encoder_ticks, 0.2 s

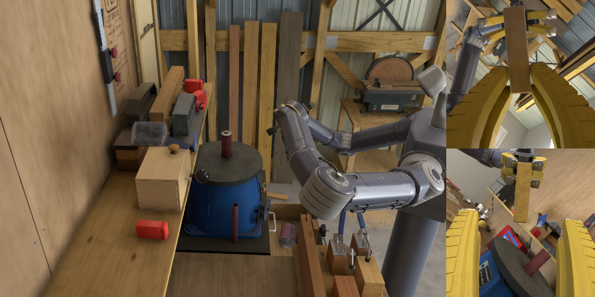R joints 49 19 -36 102 -60 57 -115, 533 54 1290, -21 92 34, 77 -7 64, 95. L joints -50 118 70 125 -45 33 95, 480 121 1359, 24 -90 -37, 76 -6 65, 22. Camera 60 1378 1972, 44 -75 -50, -87 -50 -1
2609,2266,1641,3210,1366,2695,737,95,1481,3389,2844,3468,1537,2429,3129,22

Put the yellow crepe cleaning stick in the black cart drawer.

2613,2266,1636,3209,1362,2693,739,56,1481,3388,2844,3468,1537,2429,3129,3
